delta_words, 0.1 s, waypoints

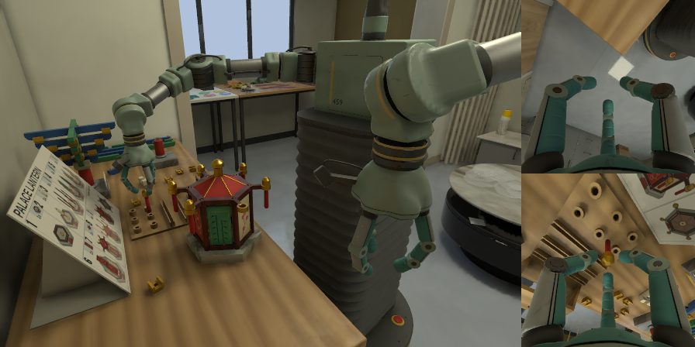R -376 427 841, 0 100 1, -71 -1 71, 37, tips 0 -26 147, 23 13 146, -23 13 146. L 165 292 341, 0 100 0, -9 0 100, 40, tips 0 28 146, 24 -14 146, -24 -14 146. Base. Camera 532, -1 41 91, 100 2 0

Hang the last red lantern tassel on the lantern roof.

R down 12 near 1 tipaway 0 close 8t500505500i496498500m504498500 L right 0 tipaway 0 close 1t500500500i501500500m500500500 B501500500
